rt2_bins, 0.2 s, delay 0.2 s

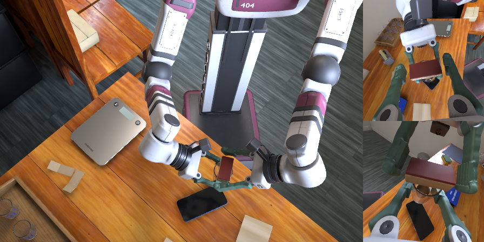R 524 -133 963, 25 85 -47, 96 -28 0, 41. L 524 -137 1014, -23 -78 -58, -96 29 0, 84. Camera 810 -270 1841, -46 3 -89, 5 100 1

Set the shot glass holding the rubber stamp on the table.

0 128 99 123 128 128 103 173 131 139 143 128 128 128 41
